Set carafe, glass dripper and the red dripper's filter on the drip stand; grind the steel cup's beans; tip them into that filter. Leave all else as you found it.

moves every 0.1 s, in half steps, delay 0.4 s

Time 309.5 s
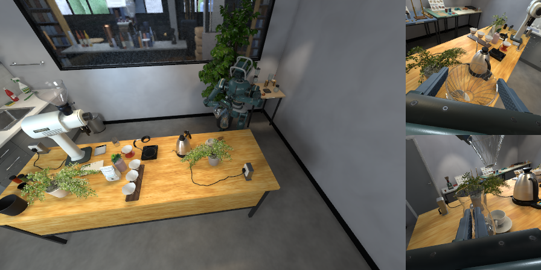C544 R560748578471510405404501529007e511762664 L531715551430543443437500578096e643714588

B508475509
B508474509
B508472509
B509471509
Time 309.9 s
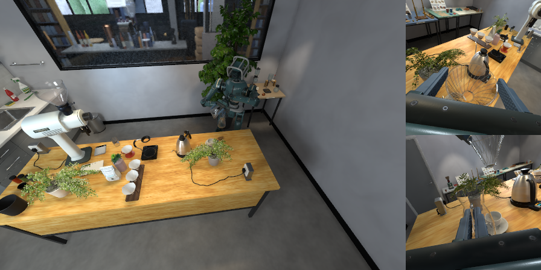C544 R551749579474510404404501527007e499762663 L523715551431543441435500576096e633714592

B509471509
B509470510
B510469510
B510468511
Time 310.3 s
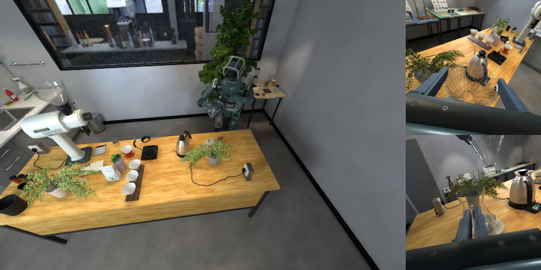C544 R542748579476510403403501524007e488762663 L515715551433543439433500574096e624714594

B510467511
B510467511
B511466511
B511465511
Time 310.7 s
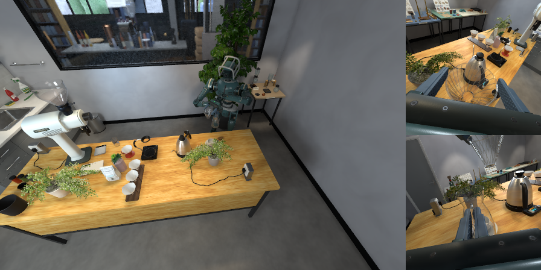C544 R532748580479510403402501521007e475762661 L506715550435543437431500572096e613714597

B511464512
B511464512
B512463512
B512463512
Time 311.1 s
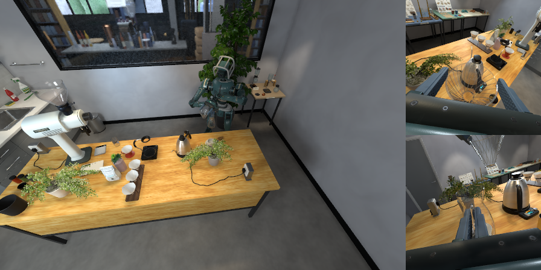C544 R521749580483510402402501518007e461762659 L496715549437543435428500570096e601714600

B512462513
B512462513
B512461513
B512461513
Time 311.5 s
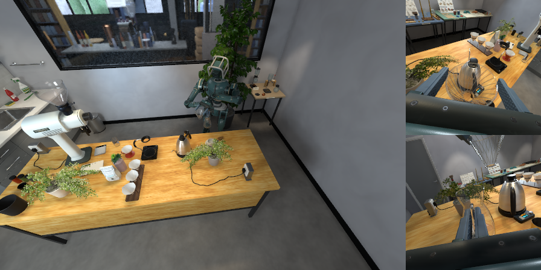C544 R509749579486510401401501514007e446762656 L485715548439543433426500567096e588714602

B512460513
B512460513
B513460513
B513460513
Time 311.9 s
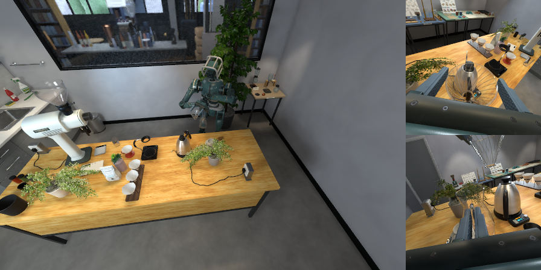C544 R496749578490510401400501510007e431762653 L474715546442543431423500564096e575714605

B513459513
B512459513
B513459514
B513459514
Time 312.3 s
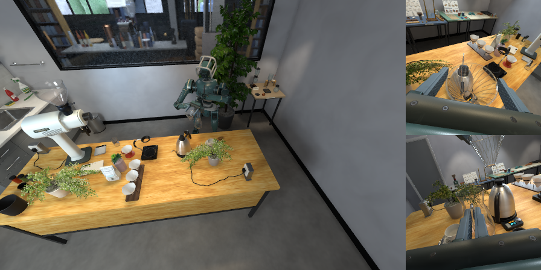C544 R483749577494510401400501506007e415762649 L462715544445543428421500561096e560714606

B513459514
B513459513
B513459513
B513459513
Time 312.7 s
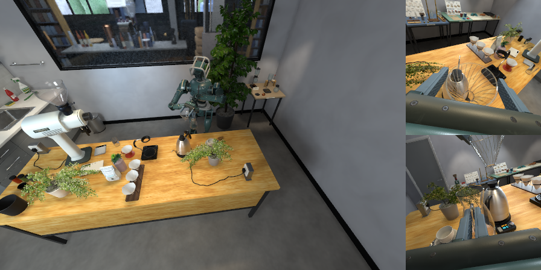C544 R470748575498510400400501502007e398762644 L450715541448543426418500558096e546714607

B512459514
B512459514
B513460513
B513460513
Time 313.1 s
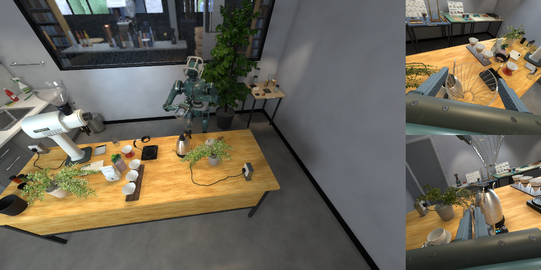C544 R456749572502510401400501498007e382762638 L438715537451543424416500554096e531714608

B513460513
B512460513
B512461513
B512461513
